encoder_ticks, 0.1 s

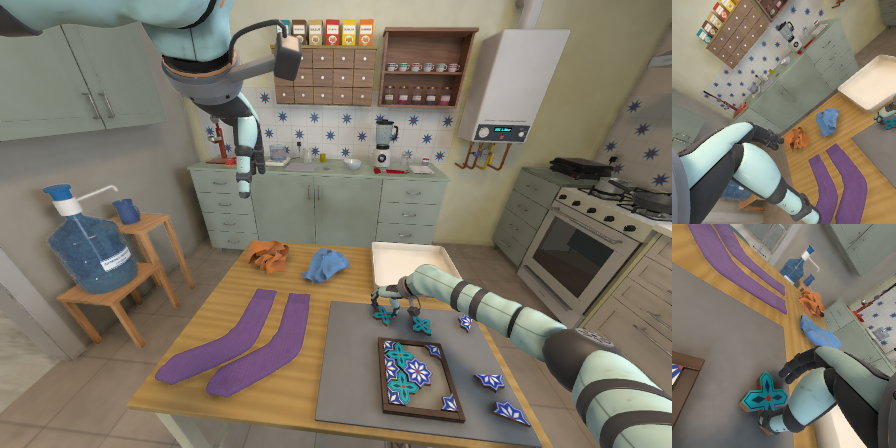R joints 57 50 -56 67 103 -51 -14, 613 -233 43, 0 0 -100, 71 71 0, 48, tips 12 9 104, 17 69 105, 3 69 105. L joints 141 55 -87 94 135 -104 101, 463 68 527, 0 0 -100, -100 0 0, 81, tips 13 10 103, 18 -89 104, 3 -90 105. Torso joints 268. Base. Camera 149 -4 622, 87 -13 -48, -13 -99 2
2698,2616,1407,2813,3217,1462,1889,48,12,9,104,17,69,105,3,69,105,3650,2675,1055,3113,3584,862,3193,81,13,10,103,18,-89,104,3,-90,105,268,0,0,2048

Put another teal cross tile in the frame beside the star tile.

2689,2599,1410,2790,3215,1472,1866,41,13,14,104,17,67,105,3,68,105,3651,2675,1055,3113,3584,862,3194,81,13,10,103,18,-89,104,3,-90,105,268,0,0,2048
